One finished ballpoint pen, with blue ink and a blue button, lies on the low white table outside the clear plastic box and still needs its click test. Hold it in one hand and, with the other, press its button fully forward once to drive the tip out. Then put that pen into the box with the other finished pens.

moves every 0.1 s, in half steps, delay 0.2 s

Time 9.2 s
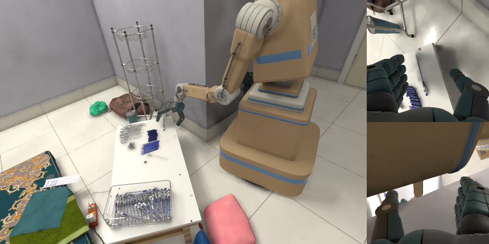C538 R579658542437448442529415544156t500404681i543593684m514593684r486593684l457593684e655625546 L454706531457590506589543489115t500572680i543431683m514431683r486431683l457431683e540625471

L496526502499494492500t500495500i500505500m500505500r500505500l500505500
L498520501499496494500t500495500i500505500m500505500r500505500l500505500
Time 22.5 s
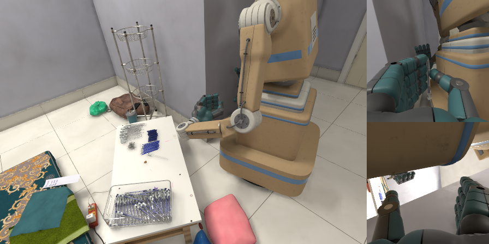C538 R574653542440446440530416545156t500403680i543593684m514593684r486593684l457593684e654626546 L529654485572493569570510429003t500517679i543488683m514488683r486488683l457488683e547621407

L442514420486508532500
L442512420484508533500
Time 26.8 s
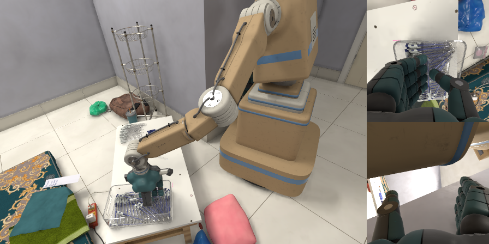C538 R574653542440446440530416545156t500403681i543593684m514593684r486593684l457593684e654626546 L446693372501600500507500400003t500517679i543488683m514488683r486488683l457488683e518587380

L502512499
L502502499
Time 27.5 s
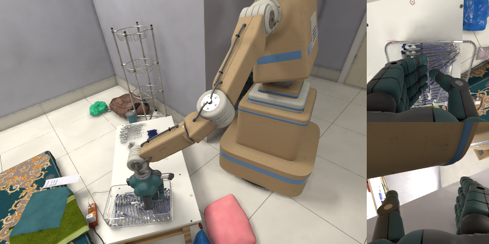C538 R574653542440446440530416545156t500403681i543593684m514593684r486593684l457593684e654626546 L446697372500600500507500400003t500517679i543488683m514488683r486488683l457488683e517590383

Lt500501500i500498500m500498500r500498500l500498500
Lt500501500i500497500m500497500r500497500l500497500
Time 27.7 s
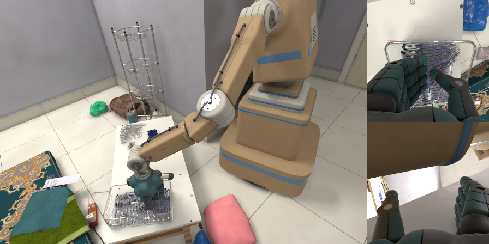C538 R574653542440446440530416545156t500403681i543593684m514593684r486593684l457593684e654626546 L447697372500600500507500400005t500518680i543487684m514487684r486487684l457487684e518590383

hold
Lt500502499
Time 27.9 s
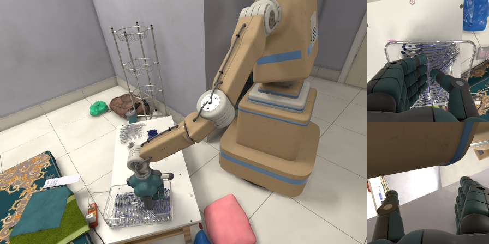C538 R574653542440446440530416545156t500403681i543593684m514593684r486593684l457593684e654626546 L447697372500600500507500400007t500519680i543486684m514486684r486486684l457486684e518590383

Lt500501500
Lt500499500
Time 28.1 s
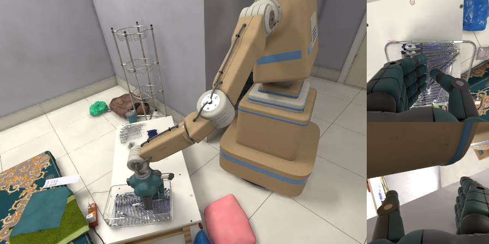C538 R574653542440446440530416545156t500403681i543593684m514593684r486593684l457593684e654626546 L447697372500600500507500400009t500519680i543485684m514485684r486485684l457485684e518590383

Lt500499500
L500492500t500503500i500495500m500494500r500495500l500495500
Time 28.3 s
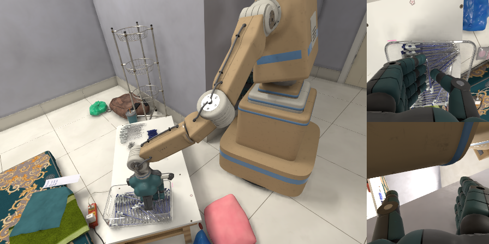C538 R574653542440446440530416545156t500403681i543593684m514593684r486593684l457593684e654626546 L447697372500600500507500400010t500520679i543484684m514484684r486484684l457484684e518590383

L500484500t500504501i500494500r500494500l500494500
L503470501t500505501
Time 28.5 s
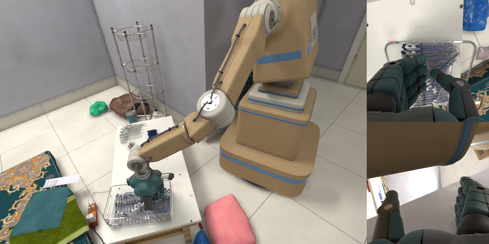C538 R574653542440446440530416545156t500403681i543593684m514593684r486593684l457593684e654626546 L447697372500600500507500400010t500520680i543484684m514484684r486484684l457484684e518590383

L503456501
L504438500
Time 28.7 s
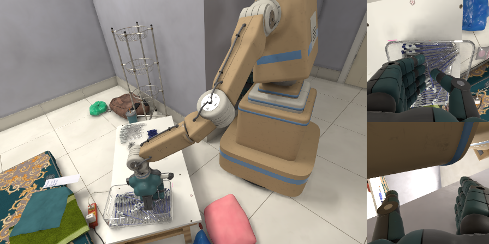C538 R574653542440446440530416545156t500403681i543593684m514593684r486593684l457593684e654626546 L446696372500600500507500400014t500521680i543481684m514481684r486481684l457481684e518589382

L509424501
L515418504
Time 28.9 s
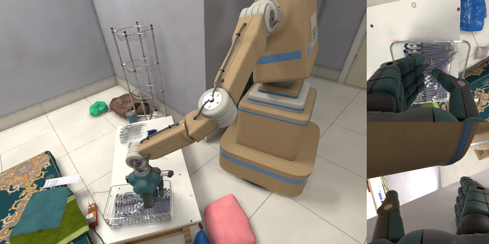C538 R574653542440446440530416545156t500403681i543593684m514593684r486593684l457593684e654626546 L447690373500600499507499400019t500524680i543479684m514479684r486479684l457479684e520583377

L518424507
L521436508
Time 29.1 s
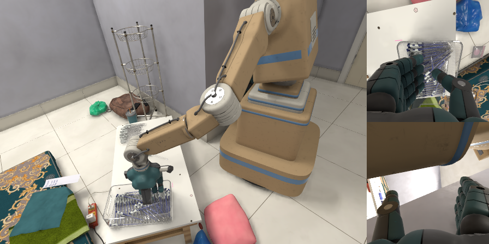C538 R574653542440446440530416545156t500403681i543593684m514593684r486593684l457593684e654626546 L448682373500600499507499400020t500524680i543478684m514478684r486478684l457478684e521574372

L523452508
L518470505
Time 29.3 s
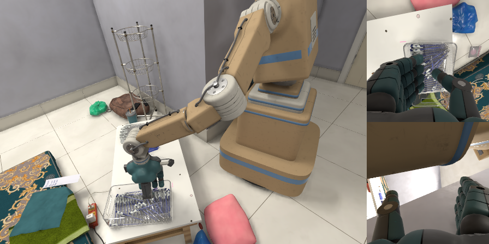C538 R574653542440446440530416545156t500403681i543593684m514593684r486593684l457593684e654626546 L450675374500600499507499400020t500524680i543478684m514478684r486478684l457478684e522566368

L508484503
hold
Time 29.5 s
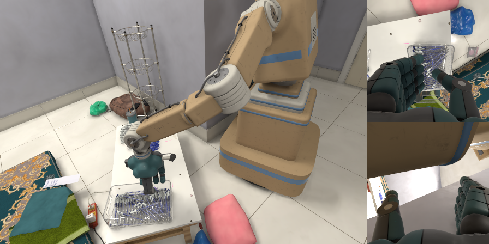C538 R574653542440446440530416545156t500403681i543593684m514593684r486593684l457593684e654626546 L452670375500600499507499400020t500524680i543478684m514478684r486478684l457478684e522560366

hold
hold
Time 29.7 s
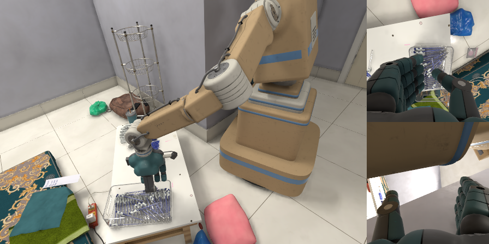C538 R574653542440446440530416545156t500403681i543593684m514593684r486593684l457593684e654626546 L452670375500600499507499400020t500524680i543478684m514478684r486478684l457478684e522560366

hold
hold
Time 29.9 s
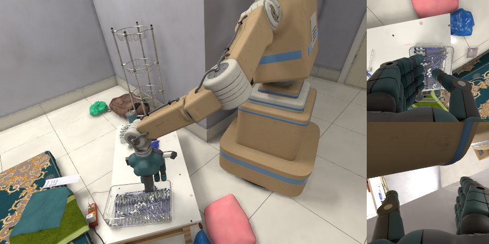C538 R574653542440446440530416545156t500403681i543593684m514593684r486593684l457593684e654626546 L452670375500600500507500400020t500524680i543478684m514478684r486478684l457478684e522560366

hold
hold
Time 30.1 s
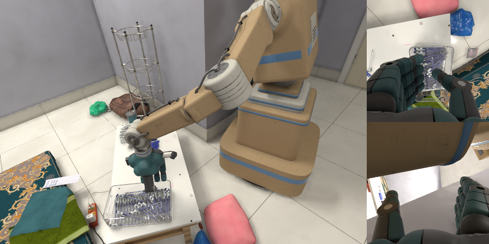C538 R574653542440446440530416545156t500403681i543593684m514593684r486593684l457593684e654626546 L452670375500600500507500400020t500524680i543478684m514478684r486478684l457478684e522560366

hold
hold
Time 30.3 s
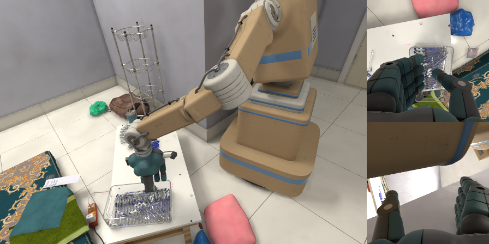C538 R574653542440446440530416545156t500403681i543593684m514593684r486593684l457593684e654626546 L452670375500600500507500400020t500524680i543478684m514478684r486478684l457478684e522560366

hold
hold
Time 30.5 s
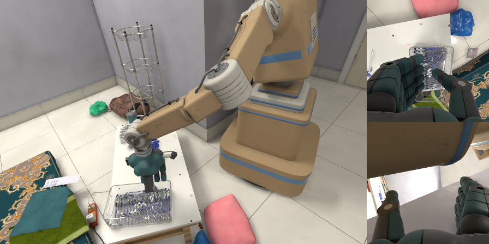C538 R574653542440446440530416545156t500403681i543593684m514593684r486593684l457593684e654626546 L452670375500600500507500400020t500524680i543478684m514478684r486478684l457478684e522560366

L503496501
done
